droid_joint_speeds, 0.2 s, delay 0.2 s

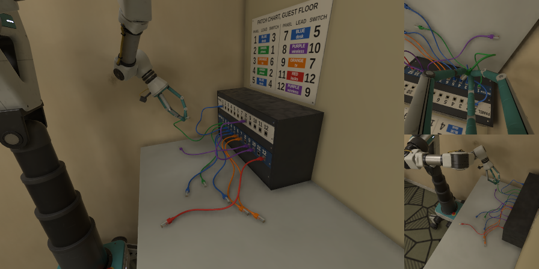R joints 105 -5 -127 113 61 -72 56, 521 129 996, 54 -11 -84, 30 95 7, 7, tips 0 -21 199, 4 1 200, -4 1 200. Torso joints 482. Base. Camera 395 -685 1262, 22 89 -40, 96 -27 -6

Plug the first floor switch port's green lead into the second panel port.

[0.06, 0.22, -0.12, -0.01, -0.51, 0.41, -0.49, 0.93, 0.000, 0.000, 0.000, 0.000, 0.000, 0.000, 0.000, 0.000, 0.000, 0.000, 0.000, 0.000, 0.00]
